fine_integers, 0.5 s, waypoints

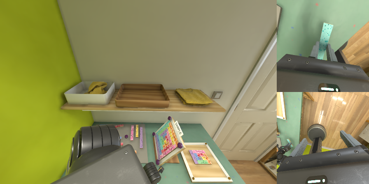R 456 -278 455, 0 0 -100, 0 -100 0, 110. L 256 235 68, 1 0 -100, -12 -99 0, 25. Base. Head 61 28. Camera 92 81 850, 43 77 -47, 87 -49 0
45606,-27826,45488,31402,6,20,11000,25573,23537,6763,-31350,1890,-184,2462,0,0,0,10632,4885

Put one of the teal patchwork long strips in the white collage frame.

45708,-28014,45378,31409,5,4,11000,25729,23502,6751,-31336,1883,-151,1807,9658,-971,-1918,10611,4897
